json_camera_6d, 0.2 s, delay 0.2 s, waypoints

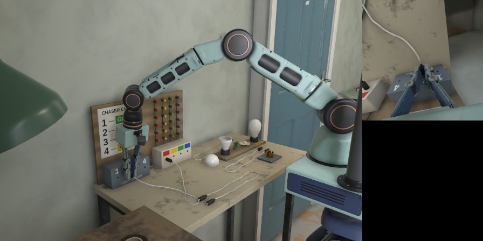R -178 181 1082, -10 91 40, -72 21 -67, 12. Base. Camera 523, -1 -96 -27
{"arm": {"position": [-0.178, 0.181, 1.082], "rotation": [0.690, 0.356, -0.630, -0.716, 0.211, -0.666], "gripper": 0.012}, "base": [0.000, 0.000, 0.000]}

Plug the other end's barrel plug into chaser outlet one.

{"arm": {"position": [-0.184, 0.179, 1.087], "rotation": [0.682, 0.371, -0.630, -0.721, 0.200, -0.663], "gripper": 0.001}, "base": [0.000, 0.000, -0.001]}
